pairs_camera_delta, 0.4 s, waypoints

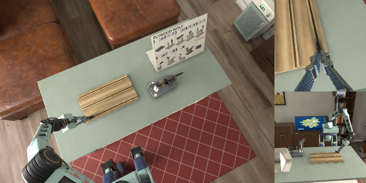R -351 189 1097, 47 0 88, 44 87 -24, 5. Base. Camera 1153, 0 -26 -96

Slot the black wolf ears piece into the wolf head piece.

position x=+6 y=-10 z=-27 rotation rx=+0.0 ry=-0.8 rz=-1.4 grip=-5 | base forward=+0 left=+0 turn_left=+0.0
